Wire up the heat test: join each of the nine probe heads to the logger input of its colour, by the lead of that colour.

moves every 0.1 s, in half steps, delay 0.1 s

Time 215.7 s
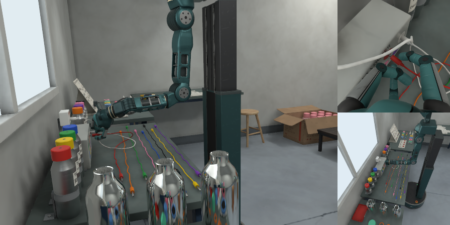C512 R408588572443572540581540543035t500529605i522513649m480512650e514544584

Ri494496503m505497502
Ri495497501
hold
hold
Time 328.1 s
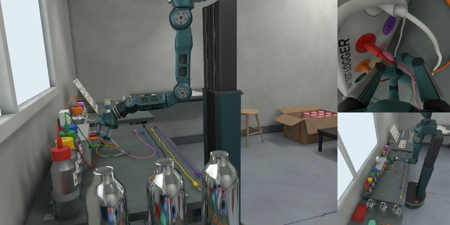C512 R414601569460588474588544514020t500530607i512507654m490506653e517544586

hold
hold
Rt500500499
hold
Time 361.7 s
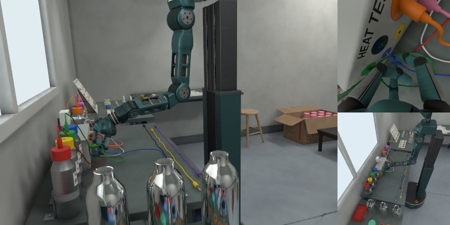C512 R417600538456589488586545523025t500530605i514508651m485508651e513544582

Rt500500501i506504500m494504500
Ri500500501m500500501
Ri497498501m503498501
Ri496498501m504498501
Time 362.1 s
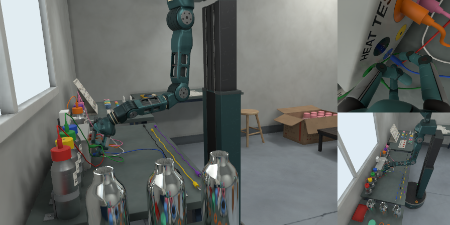C512 R417600538456589488586545523032t500530606i518511651m481511652e513544582

Ri497498501
hold
hold
hold
R511502504
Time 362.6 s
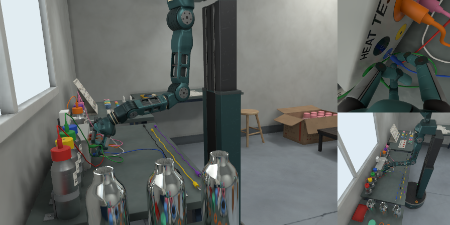C512 R417600538456589488586545523028t500530606i516509652m483510652e513544582

R524504505500502500500
R526506505
R517506504
R509504502
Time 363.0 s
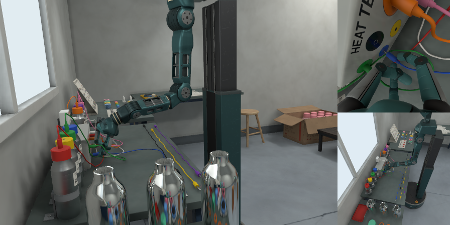C512 R421601539456589489586546523027t500530606i515509652m484509652e516544584

hold
R500500500
hold
Ri490494499m509495500
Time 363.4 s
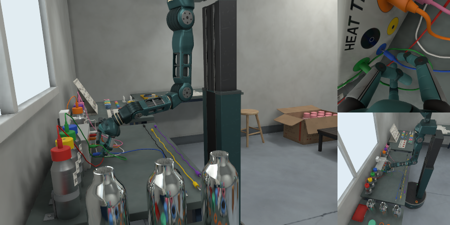C512 R421601539456589489586545523027t500530606i515509652m484509652e517544584

Ri488493498m512493498
hold
Ri490494495m509495496
Ri486492491m514492492
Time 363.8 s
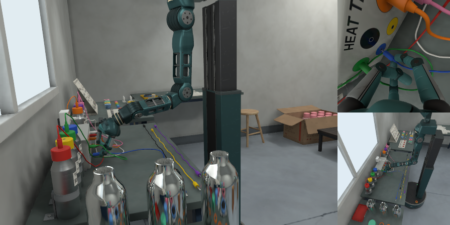C512 R422601539456589489586545522018t500530606i509505653m490506653e517544584

Ri482490488m519489489
Ri480488486m520489487
Rt500500499i480488485m520488485
hold
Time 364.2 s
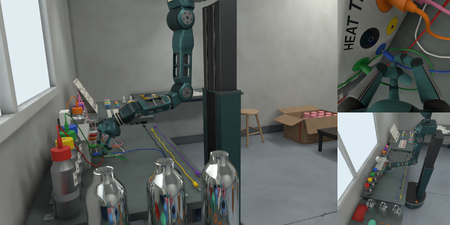C512 R422601539456589489586545523016t500530606i508505652m491505653e517544584

hold
hold
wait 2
R493498497
R489498496
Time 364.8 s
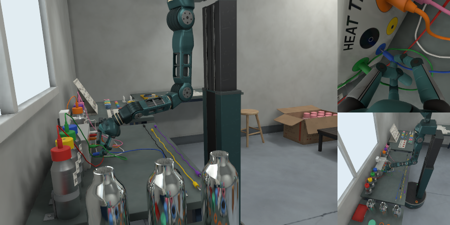C512 R422601539456589489586545523016t500530605i508505652m491505652e517544584

R485498495
R478498495
R474496491
R469496490
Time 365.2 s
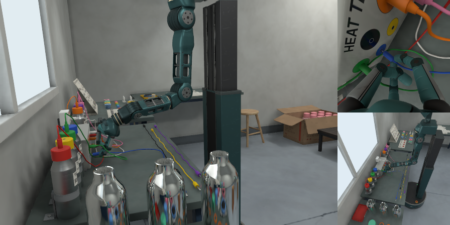C512 R421602539457590489587545523016t500530605i508505651m491505652e515544583

R467494489
R464492487
R469494488
R476492491
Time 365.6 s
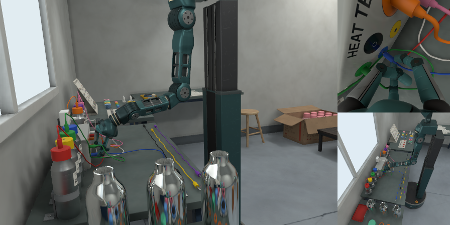C512 R418602539457590489587544523016t500530605i508505651m491505652e513544582

hold
hold
R484492493
R493492495
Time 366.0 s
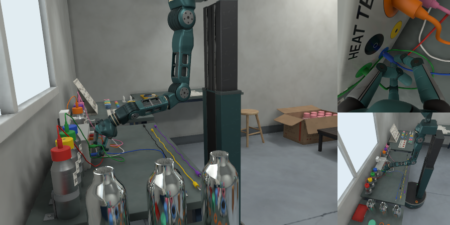C512 R418602539457590489587544523016t500530605i508504651m491505652e513544582

R495494497
R500494498
hold
hold
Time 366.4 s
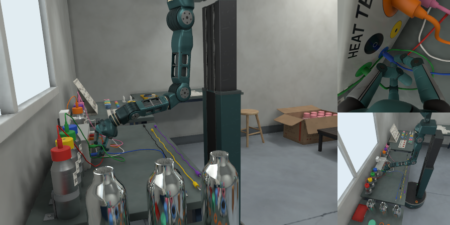C512 R419602539456589489586545522016t500530605i508504651m491505652e514544583

Rt500500501i509505500m492504500
Ri510506499m490506499
Ri510506499m490506499
Ri509505500m492505500
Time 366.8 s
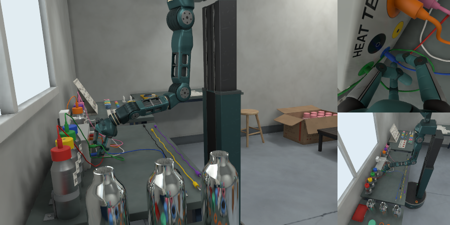C512 R418601538456589488586546522028t500530606i516509650m483510651e514544583

Ri502501501m499501501
Ri498499502m503499502
Rt500500499
Ri497498501m503498501
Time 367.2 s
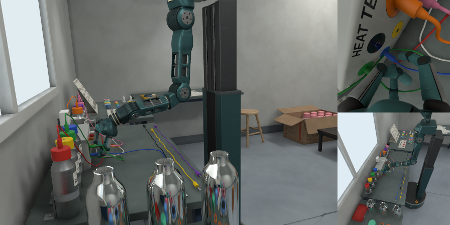C512 R418601538456589489586546523031t500530606i518510652m482510652e514544583

hold
Rt500500501
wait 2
R502500502
R504500501
hold
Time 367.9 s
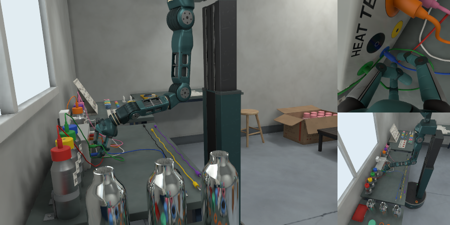C512 R419601539456589489586545523027t500530606i516509652m484509653e515544583

hold
hold
Ri488493498m512493497
hold
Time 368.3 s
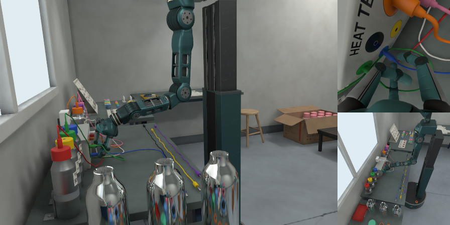C512 R419601539456589489586545523027t500530606i515509652m485509653e515544583

hold
Ri490494496m510494496
Ri486492492m515491493
Ri481489488m518490490
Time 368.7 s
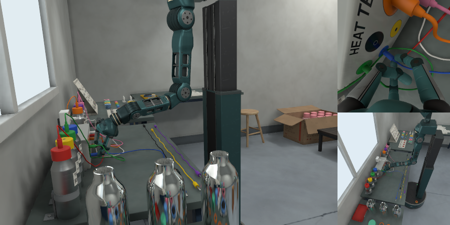C512 R419601539456589489586545523017t500530607i509505653m491505653e515544583

Ri479488485m520489487
Rt500500499m521488486
Rm521488485
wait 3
R494498499
R489498498
R483498496
